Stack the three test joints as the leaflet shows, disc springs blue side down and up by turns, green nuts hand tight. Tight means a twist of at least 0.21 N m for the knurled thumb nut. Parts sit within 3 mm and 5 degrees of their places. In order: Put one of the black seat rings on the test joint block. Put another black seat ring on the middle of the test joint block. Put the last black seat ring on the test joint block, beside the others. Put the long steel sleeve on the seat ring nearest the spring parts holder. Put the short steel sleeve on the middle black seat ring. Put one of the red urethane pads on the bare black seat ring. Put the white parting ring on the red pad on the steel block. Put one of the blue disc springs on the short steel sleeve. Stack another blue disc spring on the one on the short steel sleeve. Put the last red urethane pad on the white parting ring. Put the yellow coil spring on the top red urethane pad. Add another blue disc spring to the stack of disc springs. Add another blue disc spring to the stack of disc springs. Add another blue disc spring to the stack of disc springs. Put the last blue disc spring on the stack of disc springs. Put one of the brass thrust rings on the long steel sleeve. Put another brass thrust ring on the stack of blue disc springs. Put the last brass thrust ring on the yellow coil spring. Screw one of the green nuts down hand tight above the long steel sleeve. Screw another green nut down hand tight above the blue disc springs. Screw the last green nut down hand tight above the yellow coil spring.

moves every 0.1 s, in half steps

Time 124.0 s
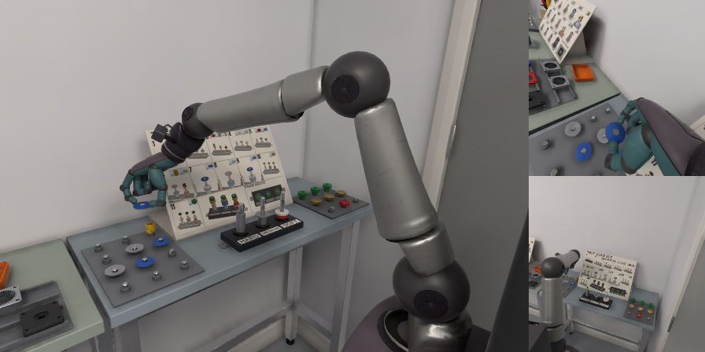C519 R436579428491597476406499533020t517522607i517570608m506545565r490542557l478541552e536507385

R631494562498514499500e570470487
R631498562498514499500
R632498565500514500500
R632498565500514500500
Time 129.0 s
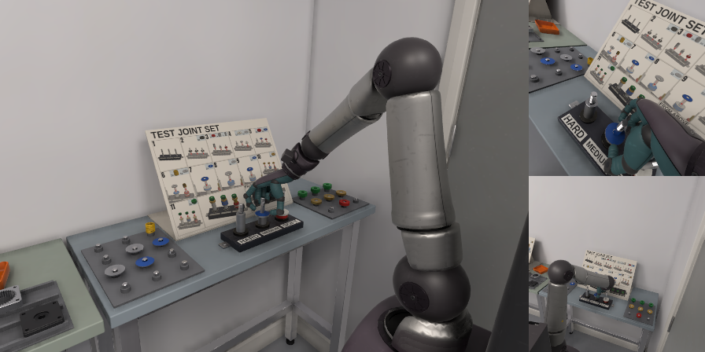C519 R501598460487597478414500551030t516516607i517577608m506544567r490542558l478541553e556502389

Rt500498501m500499507l500499503
Rm500500506
Rr500500502l500500502
hold
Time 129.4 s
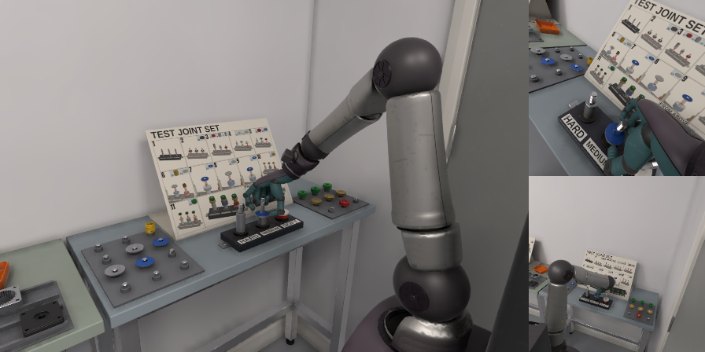C519 R501598460487597478414500551031t516515608i516579608m506543573r490541562l478540556e556502389

R503486499m500500501r500500502
R503470499r500500502l501500502
R503444499r500500502
R501424498r500500502
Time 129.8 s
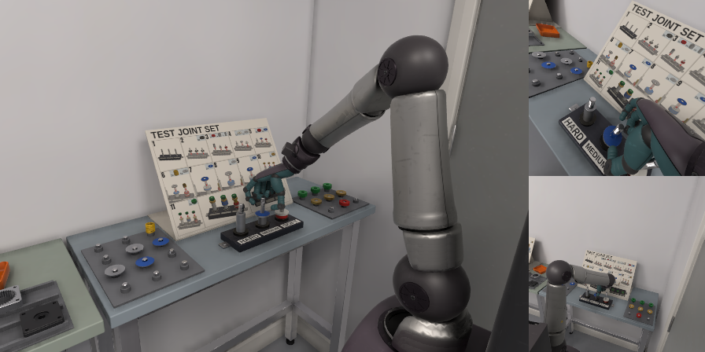C519 R501592460487597478414500551031t516515608i516579608m506543574r490541565l478540559e557501388

R501418498l500499501
R501428498r500499501
R503452499
R503474499l501500500
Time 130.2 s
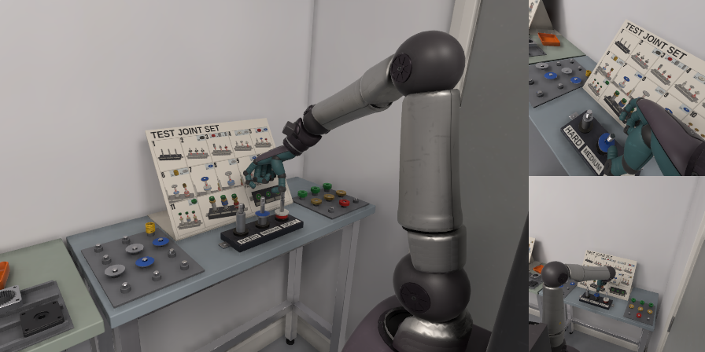C519 R501581460487597478414500551031t516515608i516579608m506543574r490540566l478539560e560500383

hold
hold
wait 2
Rt501498504i500504506m500500505
Rt503491512i501513514m499507525
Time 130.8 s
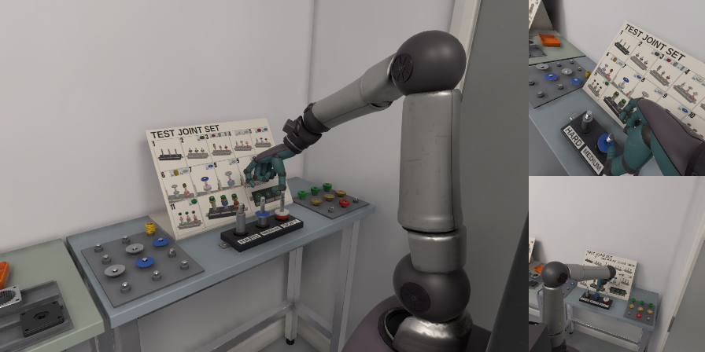C519 R501580460487597478414500551032t516514609i516580610m506543575r490540566l479539559e560500383

Rt500482515i502521515m499531545
Rt499477510i507520509m500557543
Rt501483503i506511502m501549523
Rt499492500i505504500m501534505
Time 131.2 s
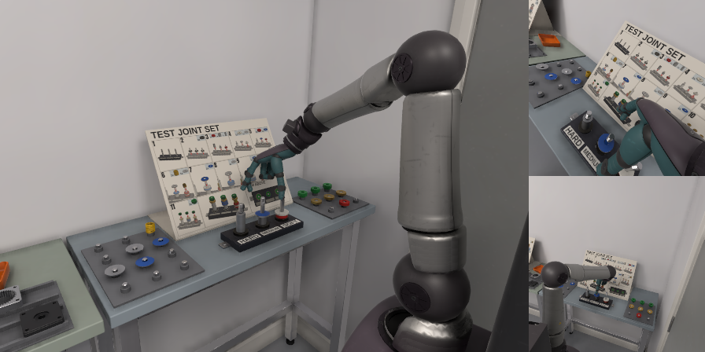C519 R501581460487597478414500551095t517490623i522604625m506596625r490540566l479539559e560500383

Rt499497500m501514500
hold
Rt499499500
R503496499t499512501i500492501m500491500
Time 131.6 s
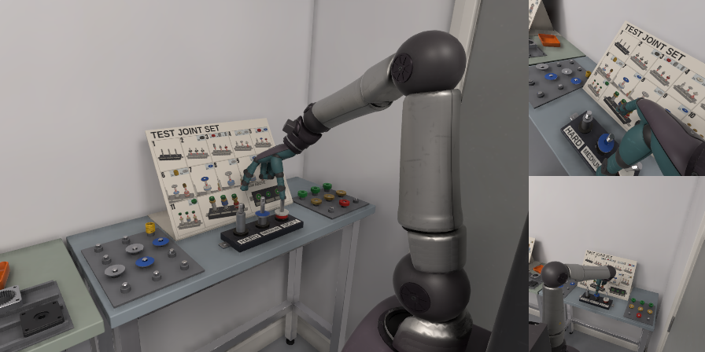C519 R501581460487597478414500551096t515488623i524604625m506606626r490540566l479539559e560500383

R508484505t499516502i500488501m500488500
R522472514t500514501m500489500
R549468531500502500500i500496498m500489500
R576472548501508498500t500506500i500494499m500488500
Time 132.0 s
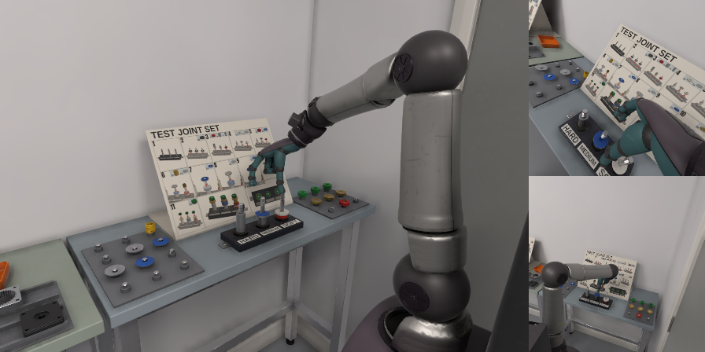C519 R506577463487597478414500551071t515505627i523592626m506590626r490540566l479539559e561500383

R600480563503520495500i500490500m500488500
R610488570504530493500t500500498i500489500m500489500
R611494568506540490500t500507499i500490500m500495500
R604496564506544490500t500509500i500496500m500496500
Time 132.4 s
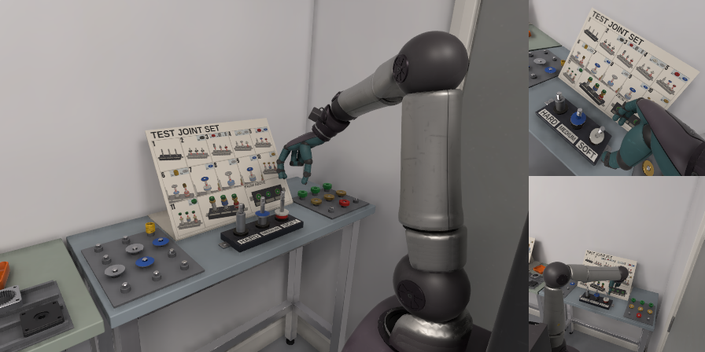C519 R524575475487598482425502566053t515510625i523579626m506579626r490540566l479539559e562500384

R597498559507546488500t500501500e499498494
R591498555507546488500t500499500i500499500
R586498555507544488500t500501500i500498500m500499500
R585500553507544488500t500508499i500496499m500497499r500500498l500500499
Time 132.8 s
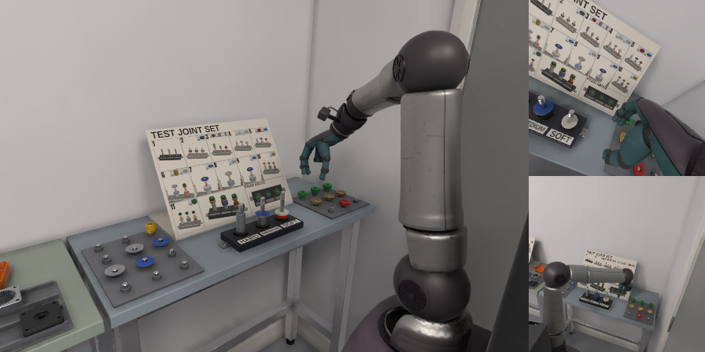C519 R537575484490599489442503582050t515512625i523577626m506577626r490540566l479539559e562500384

R585500553507544488500t500505500i500499500m500500499r500500501l500500501
R585504553507546488500m500501500r500500501l500500501
R588512556507546488500l500500501
R588528556507546488500
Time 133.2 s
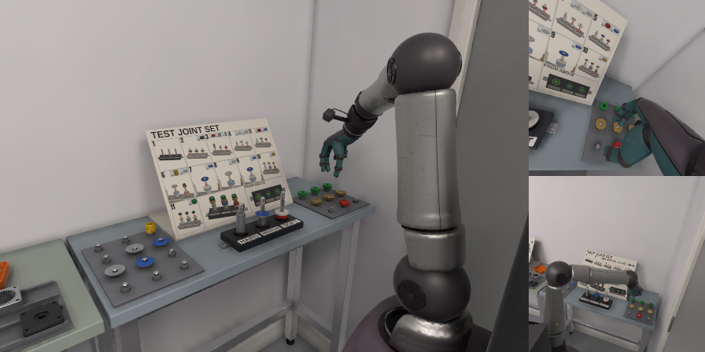C519 R554576494495600495469503595045t515517625i523576626m506577625r490540566l478539560e560500386

R586552555507544488500
R576576548508538491500
R559594535507528493500
R537598521503518495500
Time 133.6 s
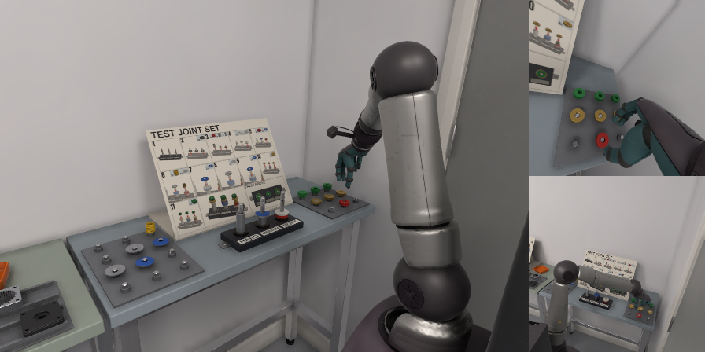C519 R566589503499600500490500599045t515517625i523576626m506577625r490540566l478539560e556503394

R516582508
R506558502
R501530498
hold
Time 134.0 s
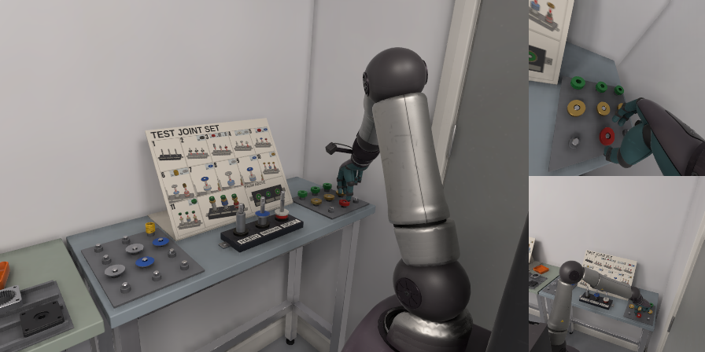C519 R567598503500600500493500600045t515517625i523576626m506577625r490540566l478539560e555505400

hold
hold
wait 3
R501510498
R501522498
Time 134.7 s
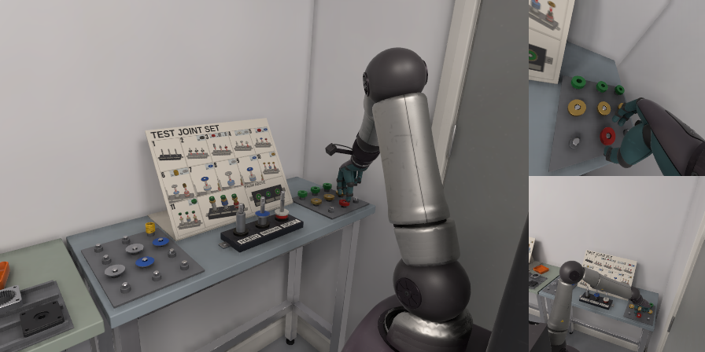C519 R567599503500600500492500600045t515517625i523576626m506577625r490540566l478539560e555505400

R501530498
R501528498
R501520498
hold
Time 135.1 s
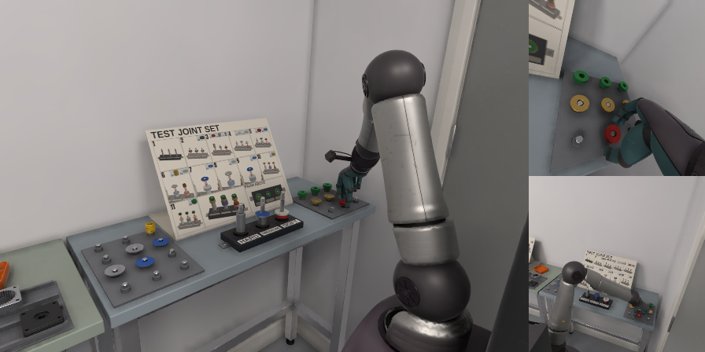C519 R567604503500600500492500600045t515517625i523576626m506577625r490540566l478539560e555506402

hold
hold
hold
Rt500511500i500494500m500489500
hold
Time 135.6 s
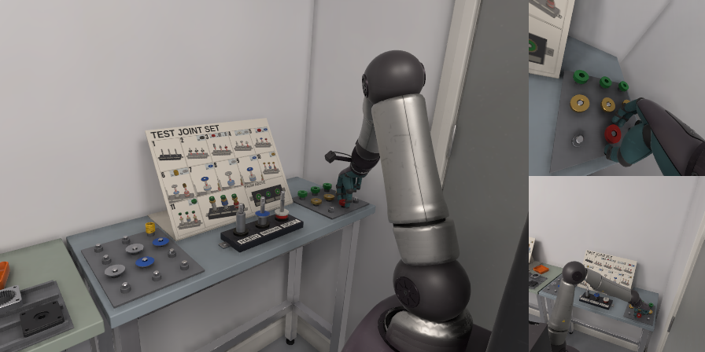C519 R567604503500600500492500600036t515522625i523573626m506571626r490540566l478539560e556506403

Rt500506500i500494500m500495500
Rt500503500i500494500m500497500
Rt500504499i500498499m500498499r500500499l501500499
Rt500506498i500498499m500497499r500500497l501500497
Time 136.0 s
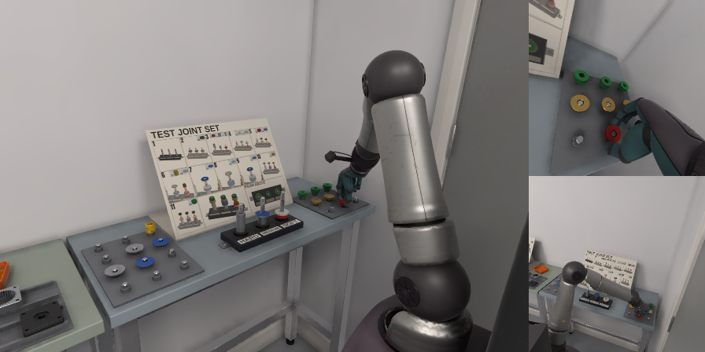C519 R567604503500600500492500600028t515525625i524569625m506568625r490540566l479539560e556506403

R501494498t501507498
R501484498i500497499m500497499r500500497l501500497
R498466499t501507499m500496499r500500497l501500497e491496485
R498444499e490492475
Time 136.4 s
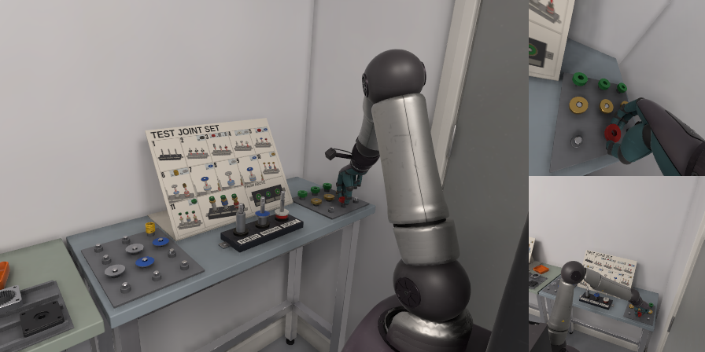C519 R567601503500600500492500600028t515526624i524569625m506568625r490540562l479539556e555506402

R492420495500496500500r500500497l500500498e496488462
R482396487500490500500e505482447
R462388474500484500500
R439394459500478500500r500501498l500501499
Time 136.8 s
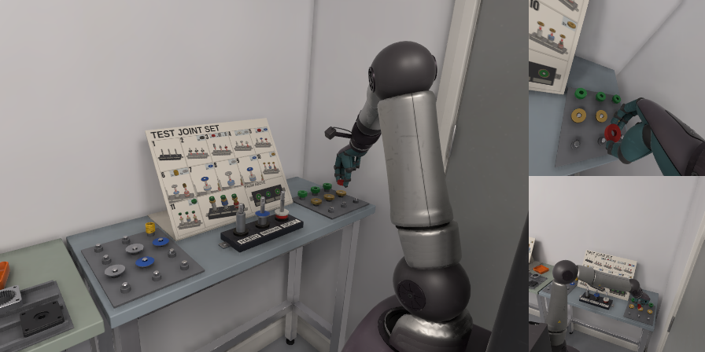C519 R563584501500600500486500599027t515526624i524569625m506568625r490540560l479539554e555503394

R415418444500472500500
R398444433500468500500l500501499
R386470426500466500500t501508498i499496499r500501499l500501499
R380486424499466502500l500501499
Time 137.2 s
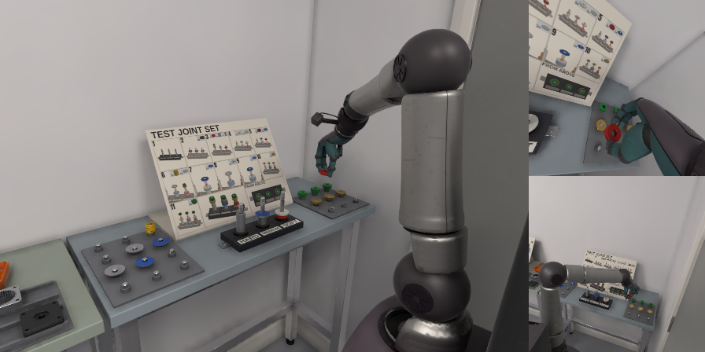C519 R545575490500600501468500595027t515526624i524569625m506568625r490541558l478541553e561500381

R378496423499468502500i499496500m500496499r500501499l500501499
R378500423499470502500m500495498l500501499
R383506426500476500500t500509498r499501499
R394512433500484500500i499495499
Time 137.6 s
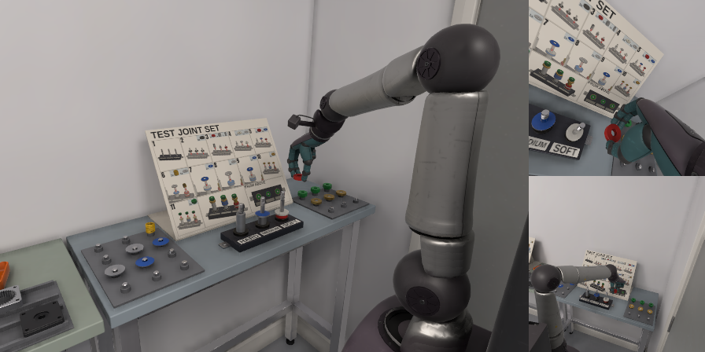C519 R525575477500600500453500588027t515526624i524569626m506567625r490542557l478542552e566499374

R418520446500490500500r500501499
R444524465t500506499i500497499m500497499
R471522479
R488514493
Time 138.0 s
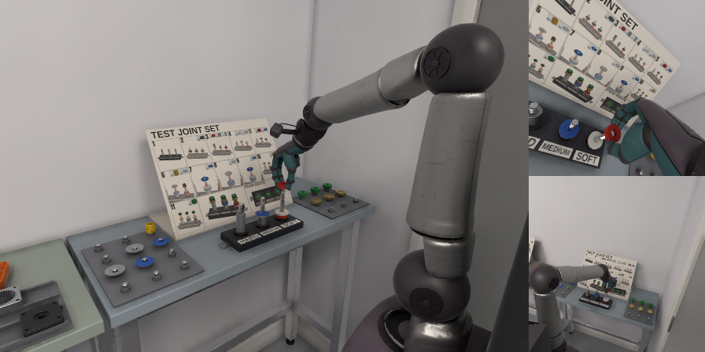C519 R515579471500600501450500587027t515526624i524569625m506567625r490543556l478542551e567498373

R498506496r500500501
hold
hold
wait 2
R503502499
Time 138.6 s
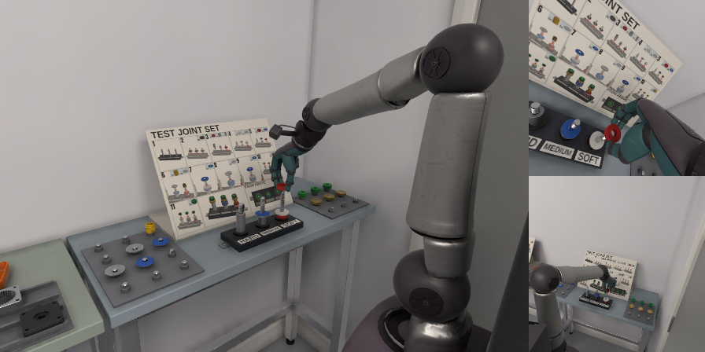C519 R515580471500600500450500587028t515526624i524569625m506567625r490543557l478542551e567498373

R503506499
R503510499
R502512501
R502512501
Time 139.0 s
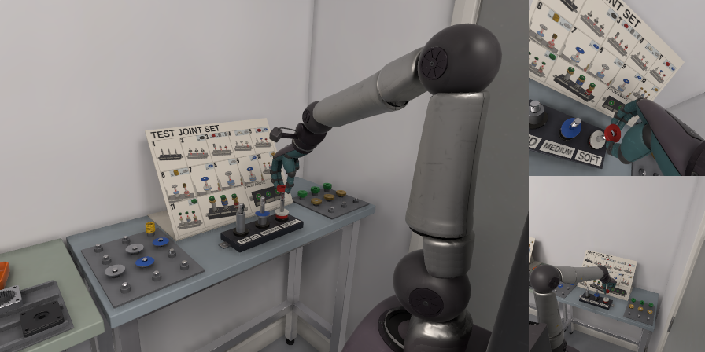C519 R515581471500600500450500587028t515526624i524569625m506567625r490543557l478542551e566499373

R502512501
R503512499
R501510498
R501508498
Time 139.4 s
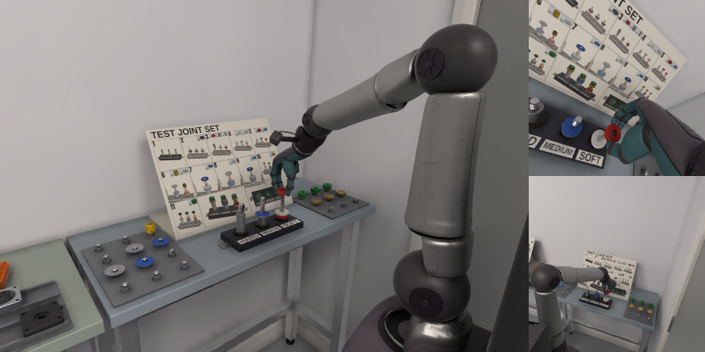C519 R515583471500600500450500587028t515526624i524569625m506567625r490543557l478542551e565499374

hold
hold
hold
R503512499
R503528499t501507498l501499501
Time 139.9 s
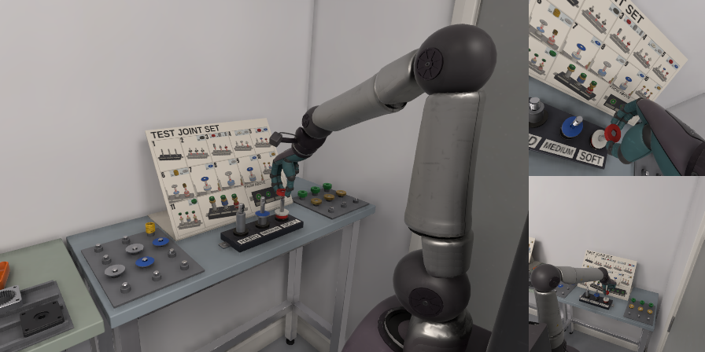C519 R515584471500600500450500587028t515526624i524569625m506567625r490543557l478542551e565499374

R503548499
R502560501
R500558500
R500546500
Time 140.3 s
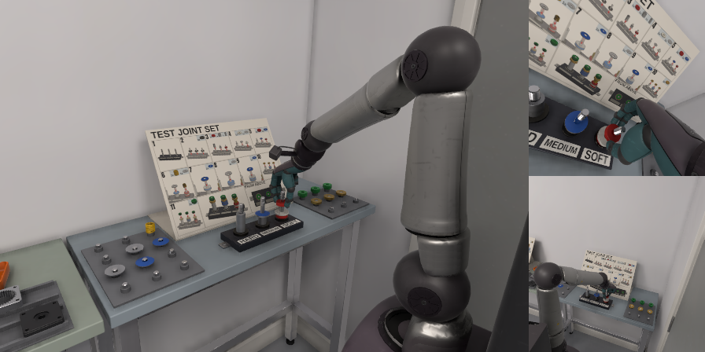C519 R515592471500600500450500587027t515526624i524569625m506567625r490543557l479541552e561499377

R501528498
hold
hold
hold
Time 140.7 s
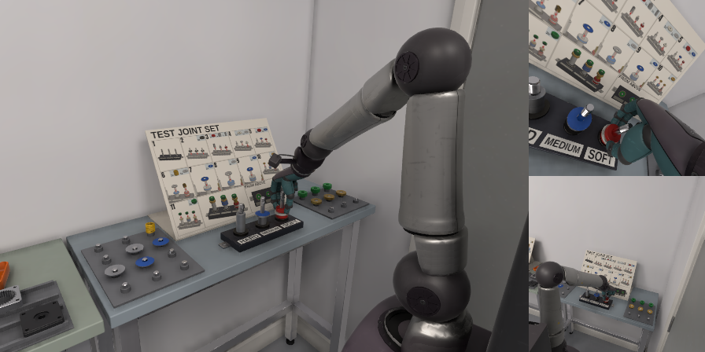C519 R515597471500600500450500587027t515526624i524569625m506567625r490543557l479541552e560499378

Rt501505499m500498499
Rt500502500i500499500m500499500
Rt500499500i500501500m500501500
Rt500497500i500503500m500503500
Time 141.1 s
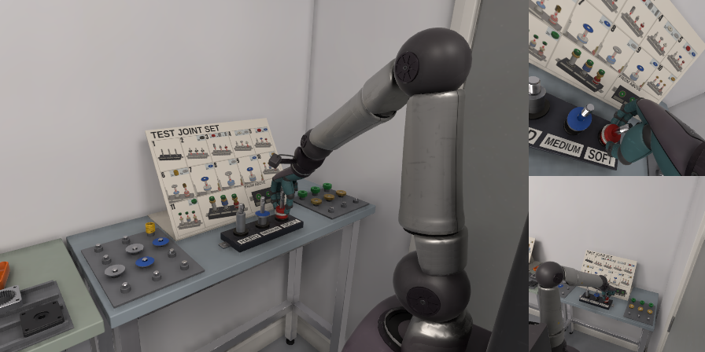C519 R515597471500600500450500587030t515524624i524570625m506568625r490543557l479541552e560499378

Rt500495500i500506500m500506500
Rt500493500m500509500r500498503l500498502
R502498501t500495500r500498504l501497503
Rm500503500r500499503l500499505
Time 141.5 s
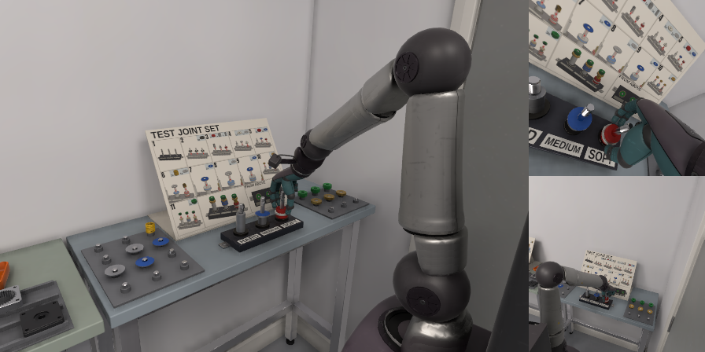C519 R515597471500600500450500587043t515518624i524575625m506577625r490541561l479538555e560499378

Rr500500502
Rr500500502l500500503
R503496499
R503482499r500500502l501500502
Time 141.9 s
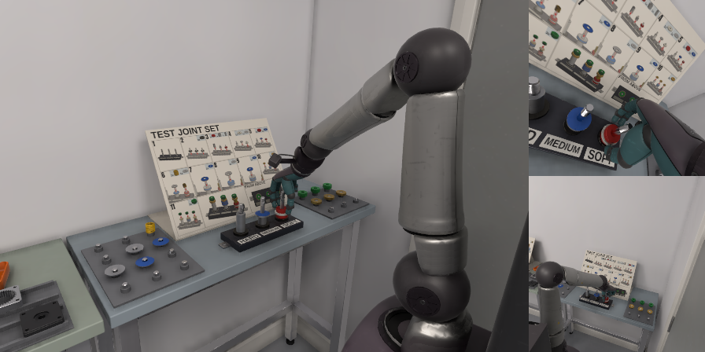C519 R515597471500600500450500587043t515518624i524576625m506576625r490541563l479538558e560499378

R501464498r500500502
R501436498r500500502
R498412496r500500502
R483396489501498498500
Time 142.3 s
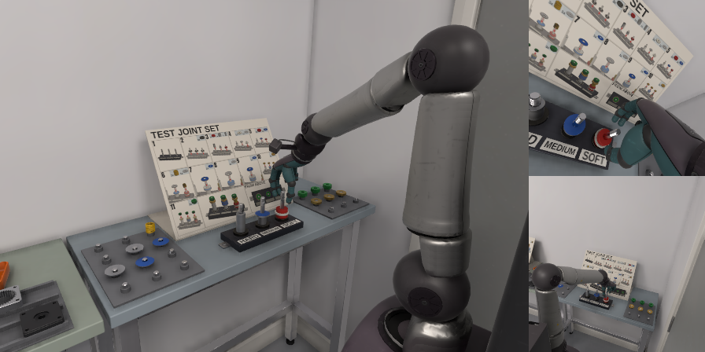C519 R515588471500600500450500587043t515518624i524576625m506576625r490541565l479539560e563499375

R462392481502494497500
R428414464506488494500
R402440452507484493500
R383470442508480491500
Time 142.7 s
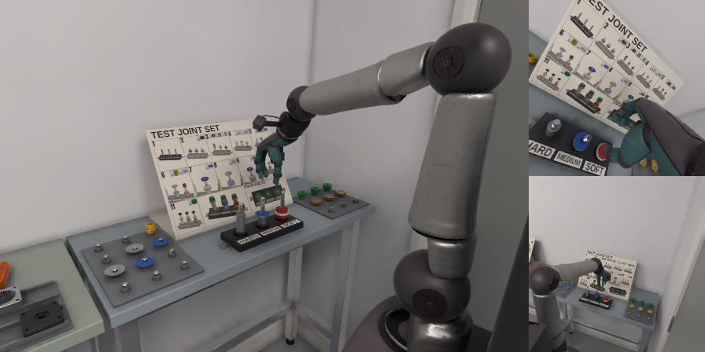C519 R502572465503600504445498583043t515518624i524576625m506576625r490541566l479539560e568498372

R376484438509478489500
R373494436511476490500
R373498436511474490500
R374500437511474490500
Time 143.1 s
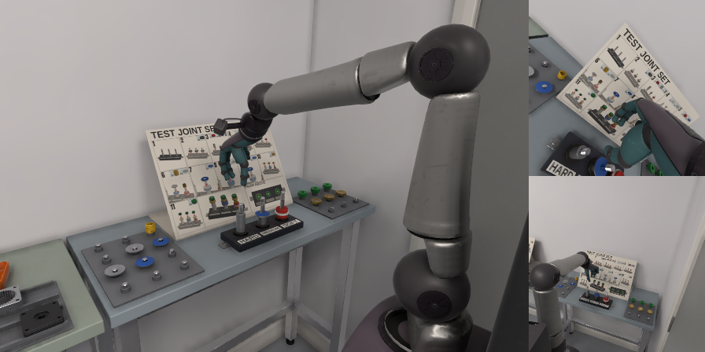C519 R481571455508599511433498574043t515518624i524576625m506576625r490541566l479539560e562499373

R374500437512474489500e435510502
R373500439512474489500e427514499
R373500443514472490500e418518498
R369500460511474490500e410524504
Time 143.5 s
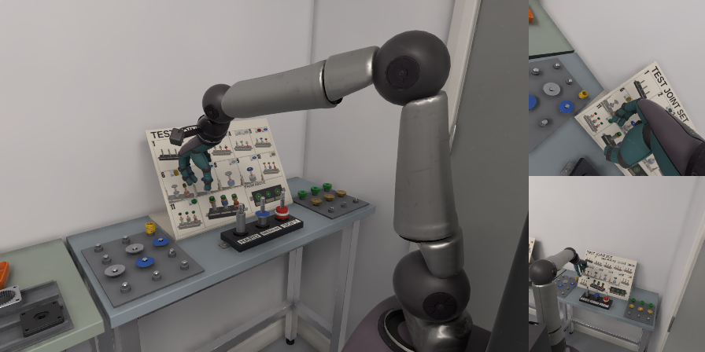C519 R459571445513597519422498563043t515518624i524576625m506576625r490541566l479539560e550501374

R368500476511476490500
R367506501510478492500
R375520518510478492500
R397554527509482494500
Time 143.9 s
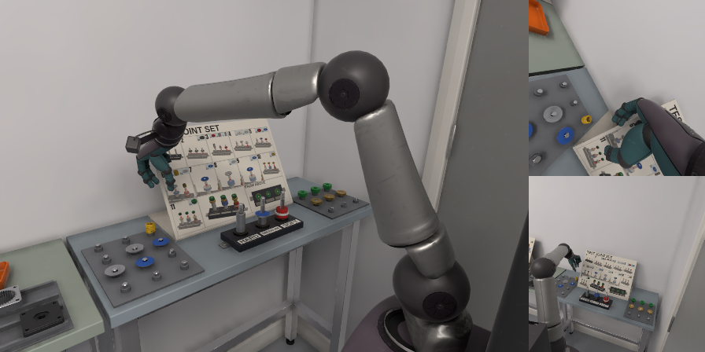C519 R439572445516595526415499553043t515518624i524576625m506576625r490541566l479539560e532508377

R425586526508484495500
R456604517
R477604509
R493584503
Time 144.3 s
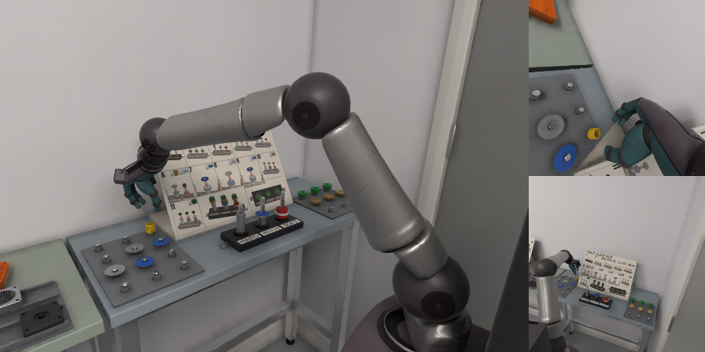C519 R428590449516594530412500547043t515518624i524576625m506576625r490541566l479539560e521515381

R499560502
R502534501
hold
hold
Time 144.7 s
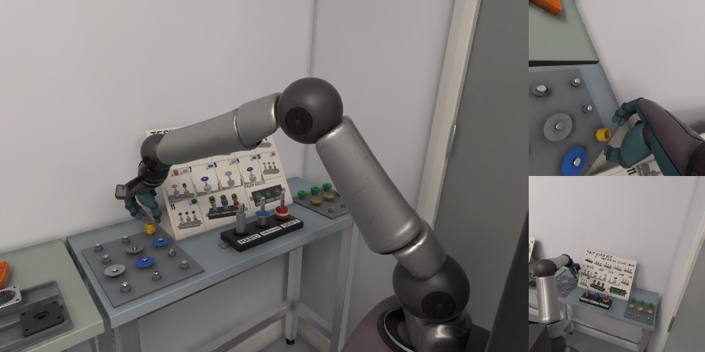C519 R428596449516594530412500547043t515518624i524576625m506576625r490541566l479539560e518517381

hold
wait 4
R504510500t500503500i500497500m500497500
R504524500t500504500i500498500m500499500l500500499
R504534500t500503500i500498500m500497500l499500500
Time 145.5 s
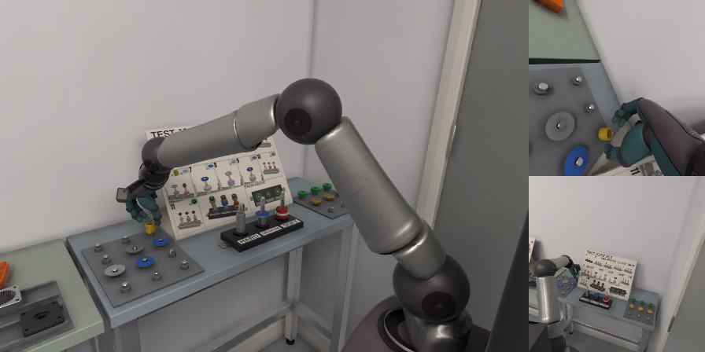C519 R428598449516594530412500547039t515520624i524574625m506575625r490541566l479539559e518517381

R503534499t500503500i500498500m500499500l500500499
R503522499t500500501i500499500m500498500l500500501
R503510499t500503500i500498500l501500500
Rt500499500i500501500
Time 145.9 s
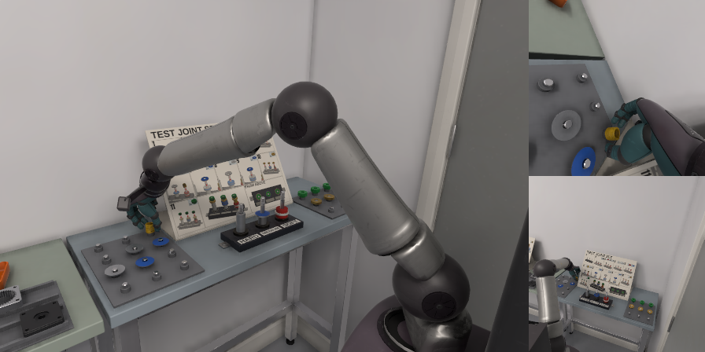C519 R428602449516594530412500547035t515522624i524572625m506573625r490541566l479539559e516519381

Ri500501500
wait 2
Rt500512500i500488500m500489501
hold
Rt500502500i500499500m500499500
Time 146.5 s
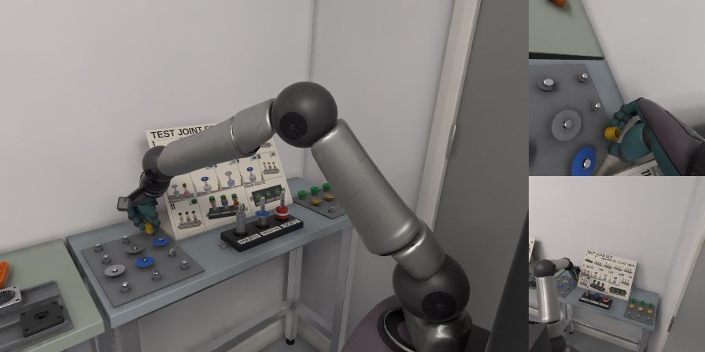C519 R428602449516594530412500547021t515529625i524564626m506565626r490541566l479539559e516519380

Rt500506498i499498499m500498498r500500499l500500499
Rt501510497i499496499m500496498r500500497l500500497
Rt501511497i499493498m500494498
Ri499494499r500500497l501500497
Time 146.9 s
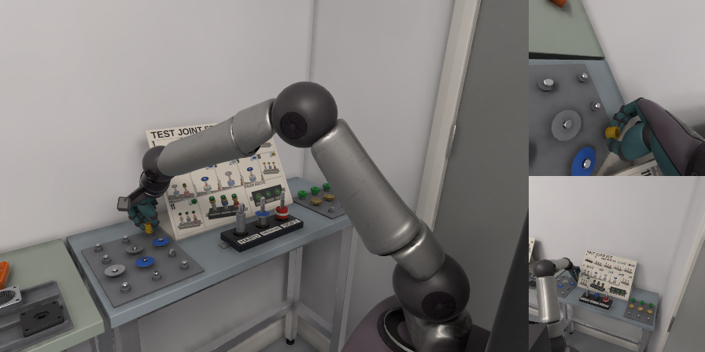C519 R428602449516594530412500547018t515531624i524564625m506564625r490541563l479539557e516519380

Rr500500497l501501498
R503494499l501501498
R502484501r499500497l500500498
R502468501
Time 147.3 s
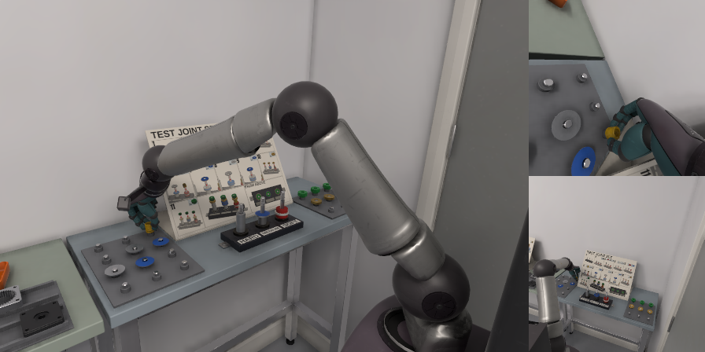C519 R428602449516594530412500547018t515531624i523564626m507564625r490541560l479540554e516518380

R502448501r500501497l500500498
R504422500
R508398498
R513378494500502500500r499501498l500501499
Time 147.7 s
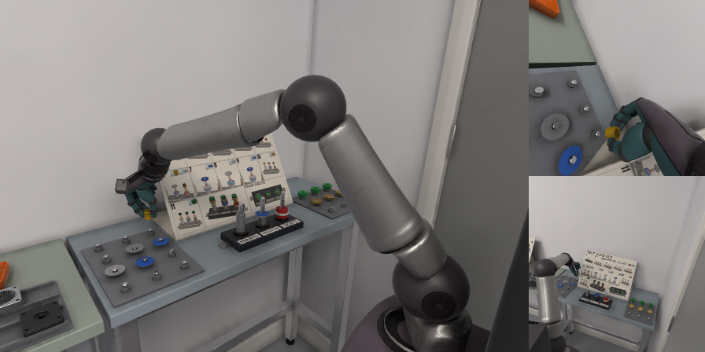C519 R428590449516594530412499547018t515531624i523564626m507564625r490541558l479540552e520515381

R519368488
R537376479500506500500
R561398463500506500500r500501499l500501499
R588432447498508499500
